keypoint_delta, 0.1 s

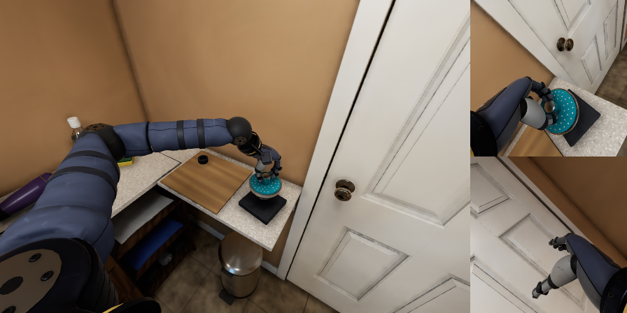R 588 123 89, 35 -2 94, 92 -18 -35, 96, tips 15 -12 123, 21 106 124, 4 106 125, -13 107 122, -28 104 102. L 103 449 472, -1 100 0, -87 -1 -49, 31, tips 15 -24 125, 24 -70 125, 6 -70 125, -10 -41 64, -22 -39 57. Base. Head 33 38. Camera 596, 0 61 79, 100 0 0

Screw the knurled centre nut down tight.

R501500500 L501500501510500480489500517t500500500i500500500m500500500r500500501l501501502 B500500500
